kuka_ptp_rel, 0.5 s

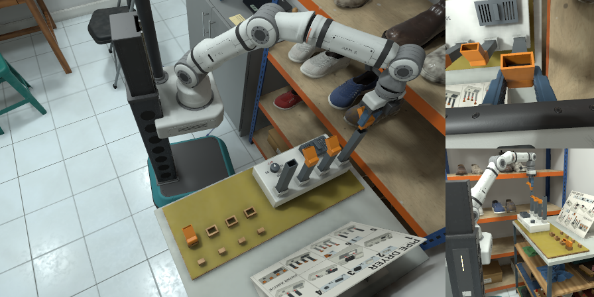R joints 45 38 52 0 89 -147, 519 -458 325, 0 -1 -100, 98 21 0, 35. Torso joints 450. Base. Camera -71 -888 1044, 15 51 -84, 97 -26 2

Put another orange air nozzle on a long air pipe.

PTP_REL {A1 0.41, A2 0.79, A3 0.03, A4 0.44, A5 -0.60, A6 -0.48}
GRIP(0.0)
